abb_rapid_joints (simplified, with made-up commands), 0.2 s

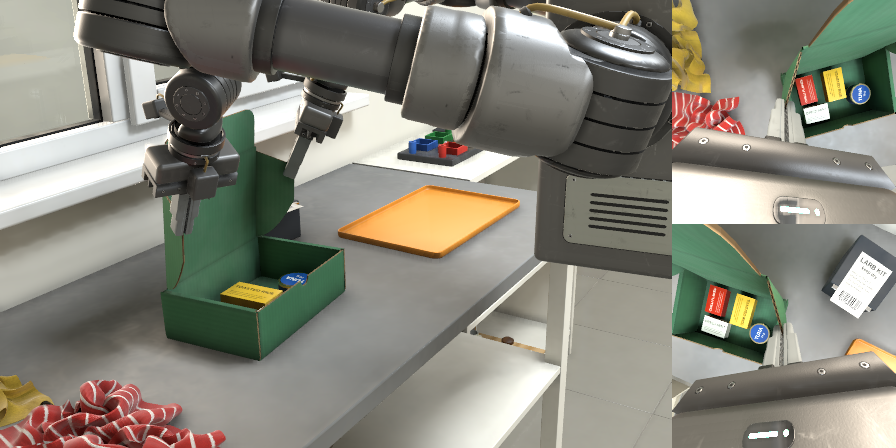R joints 103 28 -102 103 -66 -10 -44, 607 -149 193, 39 16 -91, 47 -88 5, 2. L joints 107 26 -108 102 -62 -8 -42, 609 139 195, 39 -16 -91, -48 -88 -5, 2. Torso joints 776. Base. Camera -43 932 547, 44 -83 -34, -89 -45 -4
T_ROB_R: MoveAbsJ [103.3,27.7,-102.5,102.8,-66.1,-9.9,-44.2], v10, fine, tool0;
T_ROB_R: g_MoveTo 2.0;
T_ROB_L: MoveAbsJ [106.8,25.5,-108.0,102.5,-61.8,-7.9,-42.4], v10, fine, tool0;
T_ROB_L: g_MoveTo 2.1;
Set_torso [775.5];
Set_base [0.0,0.0,0.0];

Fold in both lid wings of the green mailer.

T_ROB_R: MoveAbsJ [104.0,24.1,-103.9,105.1,-68.8,-13.9,-29.1], v80, fine, tool0;
T_ROB_R: g_MoveTo 0.0;
T_ROB_L: MoveAbsJ [106.4,22.6,-107.7,104.8,-65.3,-12.6,-28.1], v80, fine, tool0;
T_ROB_L: g_MoveTo 0.0;
